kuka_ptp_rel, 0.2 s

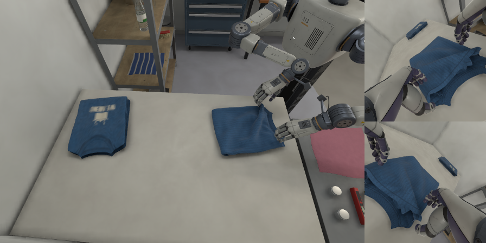R joints 81 -4 -99 111 46 -108 121, 400 108 877, 5 -1 -100, 98 -17 5, 60, tips 15 9 124, 21 84 125, 4 84 125, -12 84 122, -28 88 110. L joints 61 86 -75 123 76 -40 11, 456 306 880, 1 -7 -100, -87 50 -4, 58, tips 15 -10 124, 21 -84 126, 4 -84 125, -12 -84 121, -28 -87 109. Torso joints 649. Base. Camera 1064 439 1641, -24 -48 -84, -88 48 -2

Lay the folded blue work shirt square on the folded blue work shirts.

R: PTP_REL {A1 -1.95, A2 -2.75, A3 0.41, A4 -3.14, A5 0.38, A6 -3.12, A7 3.46}
R: GRIP(60.3)
L: PTP_REL {A1 -0.66, A2 -1.34, A3 -0.15, A4 -5.34, A5 14.27, A6 0.08, A7 -17.60}
L: GRIP(58.3)
